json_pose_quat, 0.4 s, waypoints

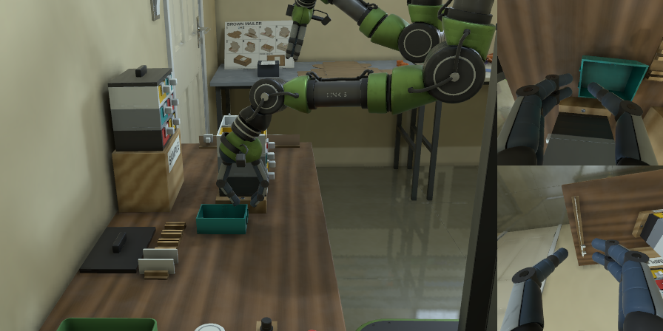R 406 -426 297, 24 0 -97, 3 100 1, 35, tips 0 -27 146, 12 25 147, -12 25 147. L 520 126 70, -5 0 -100, 100 -2 -5, 22, tips 0 20 146, 12 -19 146, -12 -19 146. Base. Camera 440 1188 542, 6 -94 -35, -100 -6 -3
{"right": {"position": [0.406, -0.426, 0.297], "rotation": [0.123, 0.013, 0.992, 0.002], "gripper": 0.035, "thumb": [0.000, -0.027, 0.146], "index": [0.012, 0.025, 0.147], "middle": [-0.012, 0.025, 0.147]}, "left": {"position": [0.520, 0.126, 0.070], "rotation": [0.018, -0.714, -0.700, 0.016], "gripper": 0.022, "thumb": [0.000, 0.020, 0.146], "index": [0.012, -0.019, 0.146], "middle": [-0.012, -0.019, 0.146]}, "base": [0.000, 0.000, 0.000]}

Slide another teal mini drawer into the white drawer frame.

{"right": {"gripper": 0.036, "index": [0.012, 0.026, 0.146], "middle": [-0.012, 0.026, 0.147]}, "left": {"position": [0.520, 0.125, 0.036]}}
